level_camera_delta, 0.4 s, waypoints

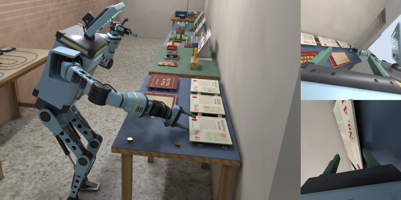R 243 722 1430, 93 37 -1, -37 93 4, 70. L -139 384 2181, 57 7 -82, -74 -38 -55, 110. Base. Camera 778, 1 39 92, 100 -4 0

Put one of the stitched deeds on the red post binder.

R528505502499500488500 L500500500 B500500500
